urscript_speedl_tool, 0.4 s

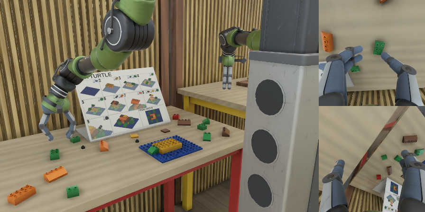R 328 246 1275, 0 100 0, -24 0 -97, 126, tips 0 -75 146, 12 74 147, -12 74 147. L -363 351 883, 1 100 -1, -91 1 -42, 42, tips 0 30 146, 12 -29 147, -12 -29 147. Base. Camera 438, 0 27 96, 100 1 0

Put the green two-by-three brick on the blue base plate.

speedl(in_tool([0.000, 0.000, 0.000, 0.00, 0.00, 0.00]), a=5) # right
rq_move(0) # right
set_thumb([0.000, 0.000, 0.000]) # right
set_index([0.000, 0.000, 0.000]) # right
set_middle([0.000, 0.000, 0.000]) # right
speedl(in_tool([-0.003, 0.013, 0.000, 0.02, 0.00, 0.05]), a=5) # left
rq_move(170) # left
set_thumb([0.000, 0.000, 0.000]) # left
set_index([0.000, 0.000, 0.000]) # left
set_middle([0.000, 0.000, 0.000]) # left
set_base([0.000, 0.000, 0.000])
